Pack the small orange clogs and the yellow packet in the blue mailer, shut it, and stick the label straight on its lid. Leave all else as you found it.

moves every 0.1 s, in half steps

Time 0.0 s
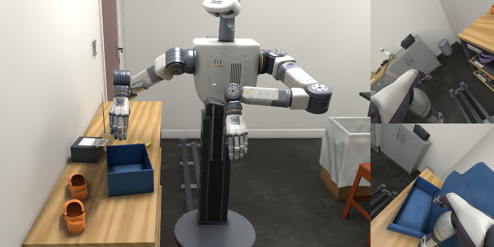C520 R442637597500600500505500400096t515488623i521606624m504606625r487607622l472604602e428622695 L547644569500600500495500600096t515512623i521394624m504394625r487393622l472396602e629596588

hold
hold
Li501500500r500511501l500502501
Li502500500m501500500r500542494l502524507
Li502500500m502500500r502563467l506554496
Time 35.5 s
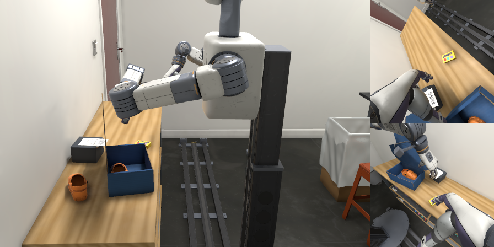C520 R491617670531588465407520469096t515488623i523606624m506606625r490540566l479539560e572603694 L438634621475590464516467407096t515510624i524397625m507396625r490460566l479461559e456584535

hold
hold
hold
hold
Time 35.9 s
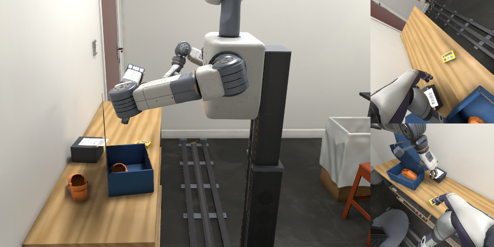C520 R491617671531588465407520469096t515488623i523606624m506606625r490540566l479539560e572603694 L439635622475590464516467407096t515510624i524397625m507396625r490460566l479461559e456584534

hold
L489484485500502497500t500501500i500498500m500499500
L479468472t500502500m500498500e486466476
L469442459498500493500i500498500e479438462
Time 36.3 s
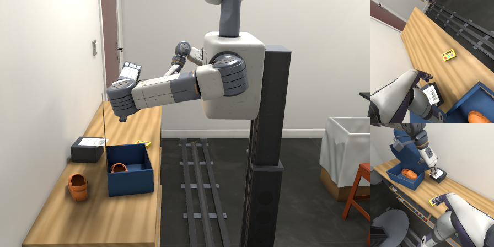C520 R491617670531588465407520469096t515488623i523606624m506606625r490540566l479539560e572603694 L436630618476590464515467407096t515511623i524395624m507395626r490460566l479461559e455582532

L467424452499498489500t500501500e478416458
L475408458500494484500m500499500e482406465
L484404469498490480500e490412481
L488408474495482478500e494426495
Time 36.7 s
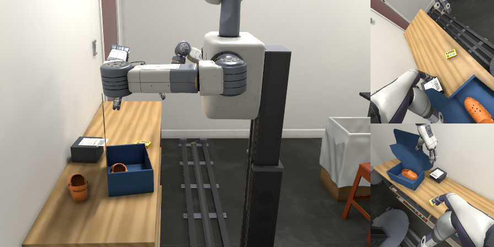C520 R491617670531588465407520469096t515488623i523606624m506606625r490540566l479539560e572603694 L432612610488592462515464408096t515512623i524396625m507394626r490460566l479461559e451564525

L484418476494474479500e500428500
L478422474492476485500e503434500
L476426470488484495500e506440499
L474440463484496510500
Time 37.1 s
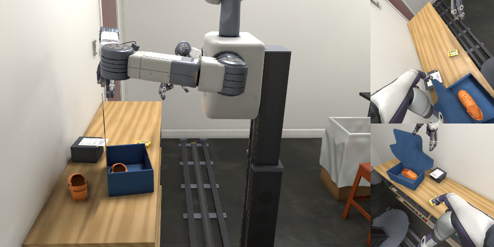C520 R491617670531588465407520469096t515488623i523606624m506606625r490540566l479539560e572603694 L428597604501590456525457413096t515512623i524396625m507394626r490460566l479461559e451551525

L472460456482508522500e503470487
L462484448483510520500e500492474
L453506440490508512500e497508466
L443534434497500500500e497522453
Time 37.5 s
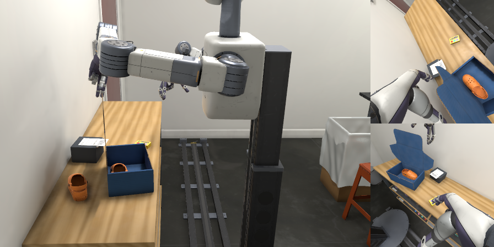C520 R491617670531588465407520469096t515488623i523606624m506606625r490540566l479539560e572603694 L419594593488585448526452416096t515512623i524396625m507394626r490460566l479461559e451548520

L440556432506496492500
L441570427512492489500
L446574427513490490500
L453576425517486488500
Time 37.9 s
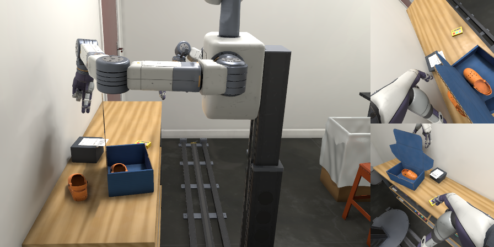C520 R491617670531588465407520469096t515488623i523606624m506606625r490540566l479539560e572603694 L408608579497589454527457414096t515512623i524396625m507394626r490460566l479461559e451557509

L463576423521486487500
L470578420526484485500
L474578421526482485500e524554427
L483584426519484487500
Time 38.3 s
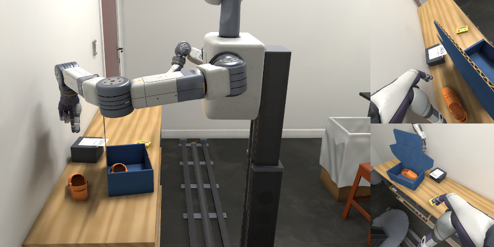C520 R491617670531588465407520469096t515488623i523606624m506606625r490540566l479539560e572603694 L403624563512595470534468411096t515512623i524396625m507394626r490460566l479461559e455569495

L489588439509488489500
L495594465
L495596491498500499500
L495582509497504503500
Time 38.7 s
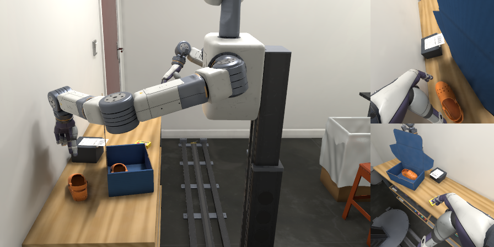C520 R491617670531588465407520469096t515488623i523606624m506606625r490540566l479539560e572603694 L401643557516595472535468412096t515512623i524396625m507394626r490460566l479461559e457579491

L494560513499504504500
L497534510
hold
hold
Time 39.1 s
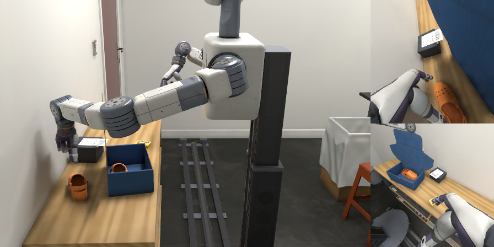C520 R491617670531588465407520469096t515488623i523606624m506606625r490540566l479539560e572603694 L401650559514595472534469411096t515512623i524396625m507394626r490460566l479461559e458584494

hold
hold
L497514500
L497532500497500500500e501506511
L499548502
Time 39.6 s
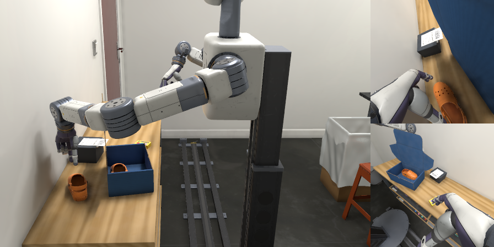C520 R491617670531588465407520469096t515488623i523606624m506606625r490540566l479539560e572603694 L401652559514595472535468412096t515512623i524396625m507394626r490460566l479461559e458585495

L499552502497498500500
L502558501
L500554500
L500550500
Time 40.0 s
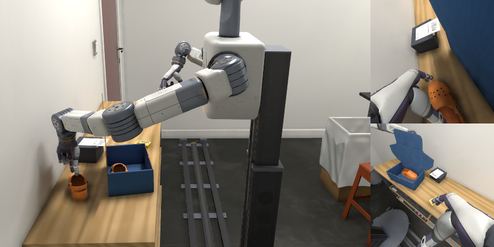C520 R491617670531588465407520469096t515488623i523606624m506606625r490540566l479539560e572603694 L401663559514594470535467412096t515512623i524396625m507394626r490460566l479461559e458589498

L500540500497500500500
L502526501
hold
hold
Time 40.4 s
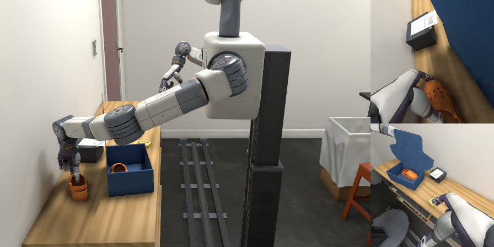C520 R491617670531588465407520469096t515488623i523606624m506606625r490540566l479539560e572603694 L401669559515594469535466413096t515512623i524396625m507394626r490460566l479461559e459592501

Lt500493502i500505501m500506500
Lt500487502i500512501m500512500
Lt500491502i500510500m500511500
L500500500t501499501i500495499m499500500
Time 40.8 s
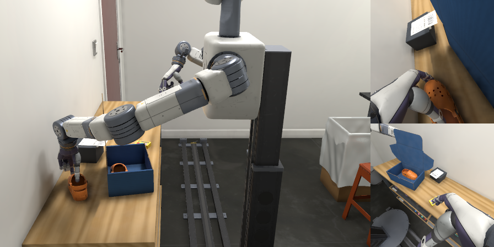C520 R491617670531588465407520469096t515488623i523606624m506606625r490540566l479539560e572603694 L401669559514594469535466413095t514510623i525401626m507400625r490460566l479461559e459592501

Lt501491503i499497500m500501500
Lt500486503i499502501m500504500r500500497l500500498
Lt499484503i499507502m500508500l501500497
Lr500500497
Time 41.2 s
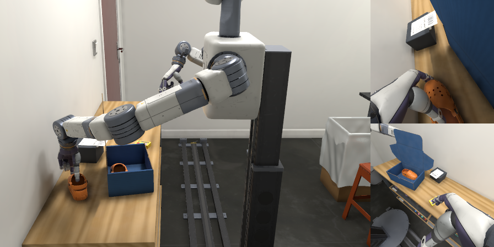C520 R491617670531588465407520469096t515488623i523606624m506606625r490540566l479539560e572603694 L401668559514594469535466413093t515507624i524400626m506399625r490460564l479461558e459592501

L500500500i500504501r500500497l501499497
L500482497503500500500m501509500r500500497
L501460496506500499500t500492501i500505501m501510500r500500497l500500498
L502444494506502499500r500500497l500500498e496470471
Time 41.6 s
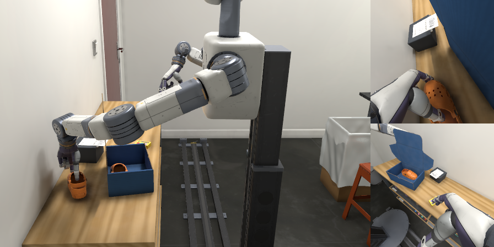C520 R491617670531588465407520469096t515488623i523606624m506606625r490540566l479539560e572603694 L401665559514595471535468412086t515502626i524401626m506401625r491460560l479460555e459591498

L504448495506502499500
L501466496t500490502i499501501m500507501r499499498l500499498
hold
L500498500
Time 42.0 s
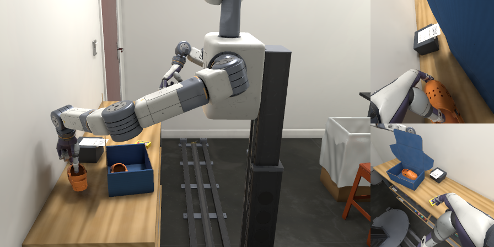C520 R491617670531588465407520469096t515488623i523606624m506606625r490540566l479539560e572603694 L401658558514595473535470411087t515502626i524401626m506400626r490459558l479459552e459587495

Lt500491501i499504501r500499499l500499499
hold
hold
Lt499493501i500505501m500510500r500499499
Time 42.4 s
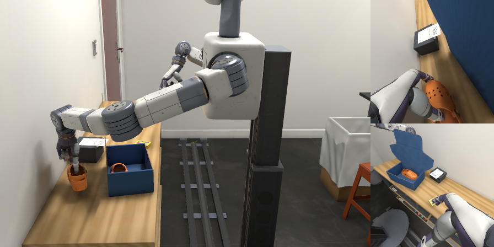C520 R491617670531588465407520469096t515488623i523606624m506606625r490540566l479539560e572603694 L401658558514595473535470411084t515500626i524401626m506401626r490459557l478459551e459587495

hold
hold
hold
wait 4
L506482487503498497500
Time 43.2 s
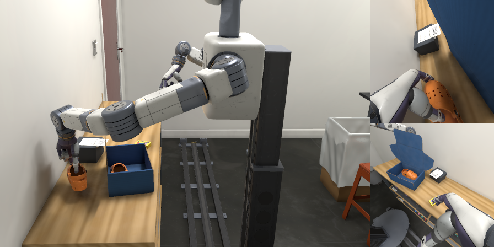C520 R491617670531588465407520469096t515488623i523606624m506606625r490540566l479539560e572603694 L401658558514595473534470411085t514502625i524402627m506402626r490458556l478458551e459587495

L511462468506496492500
L518438447509494489500
L524422437509494489500
L528410432509494489500
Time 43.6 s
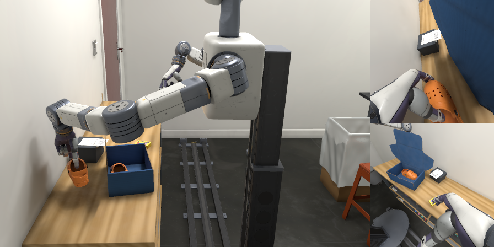C520 R491617670531588465407520469096t515488623i523606624m506606625r490540566l479539560e572603694 L405647549521595479536472411085t514502625i524402627m506402626r490458556l478458551e462583484

L532406433509496489500
L538408435509498492500e534460427
L540408437508500496500
L547410437504504498500
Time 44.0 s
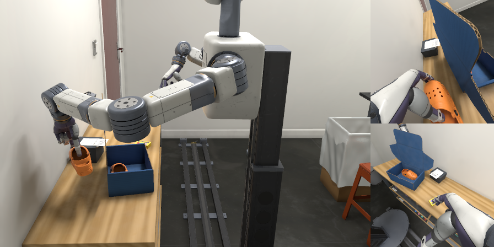C520 R491617670531588465407520469096t515488623i523606624m506606625r490540566l479539560e572603694 L412628536525596485536476410085t514502625i524402627m506402626r490458556l478458551e469576468

L556412442499508502500
L565414450494516508500
L570418459490522512500
L576424467486528514500
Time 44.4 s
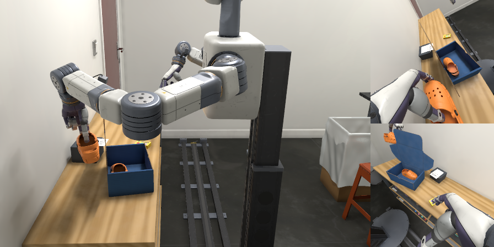C520 R491617670531588465407520469096t515488623i523606624m506606625r490540566l479539560e572603694 L424611525518596480529475407085t514502625i524402627m506402626r490458556l478458551e478568456

L580436475483530514500e539462462
L580456491484530513500e529468475
L578478510485530508500e516478487
Re500500500 L577504538487528503500
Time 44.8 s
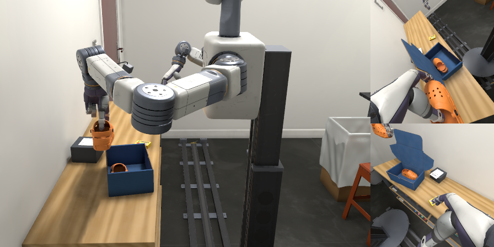C520 R491616670531588465407520468096t515488623i523606624m506606625r490540566l479539560e572602694 L440601522504594467512467406085t514502625i524402627m506402626r490458556l478458551e484562451

L575522563488526498500
L561538574491518495500
L536542579493512496500e446510549
L514554584497506497500e443514556
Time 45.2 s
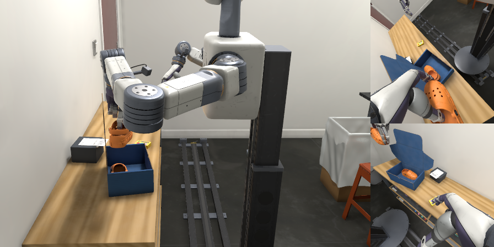C520 R491617670531588465407520469096t515488623i523606624m506606625r490540566l479539560e572603694 L452607536500592461499461408085t514502625i524402627m506402626r490458556l478458551e477565457

L502560592500506500500e441526565
L496564596503502503500e444534573
L496562598506500502500
L498562600509492502500
